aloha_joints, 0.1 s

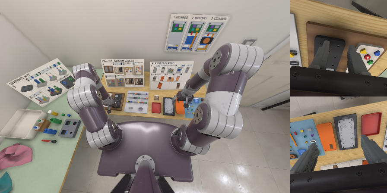R joints 11 14 29 121 0 16 -11, 336 -241 1050, 0 0 -100, 0 100 0, 94. L joints 26 47 41 96 1 -13 -25, 359 333 862, 14 7 -99, -3 100 7, 41. Torso joints 853. Base. Camera 8 5 1710, 48 3 -88, 6 -100 0
[0.448, 0.823, 0.708, 1.674, 0.017, -0.229, -0.443, 0.44, 0.190, 0.237, 0.503, 2.116, -0.002, 0.287, -0.187, 1.00, 0.853, 0.000, 0.000, 0.000]

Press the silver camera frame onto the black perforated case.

[0.301, 0.778, 0.803, 1.757, -0.014, -0.437, -0.244, 0.44, 0.190, 0.237, 0.503, 2.116, 0.001, 0.286, -0.191, 1.00, 0.853, 0.000, 0.000, 0.000]
